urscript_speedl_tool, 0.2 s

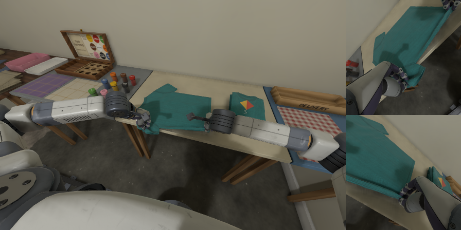R 172 486 337, 1 100 0, 26 0 96, 0, tips 17 43 123, 22 57 125, 4 56 125, -12 52 122, -28 54 109. L -147 479 342, -8 98 -17, -43 -18 -89, 0, tips 17 -47 121, 25 -57 125, 4 -54 124, -12 -50 122, -28 -52 109. Base. Camera 512, 0 74 67, 100 0 0

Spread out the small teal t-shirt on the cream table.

speedl(in_tool([-0.001, -0.050, -0.001, 0.00, 0.00, 0.00]), a=5) # right
rq_move(255) # right
set_thumb([0.000, 0.000, 0.000]) # right
set_index([0.000, 0.000, 0.000]) # right
set_middle([0.000, 0.000, 0.000]) # right
set_ring([0.000, 0.000, 0.000]) # right
set_little([0.000, 0.000, 0.000]) # right
speedl(in_tool([0.011, 0.053, 0.009, -0.06, 0.00, 0.00]), a=5) # left
rq_move(255) # left
set_thumb([0.000, 0.000, 0.000]) # left
set_index([0.000, 0.000, 0.000]) # left
set_middle([0.000, 0.000, 0.000]) # left
set_ring([0.000, 0.000, 0.000]) # left
set_little([0.000, 0.000, 0.000]) # left
set_base([0.000, 0.000, 0.00])
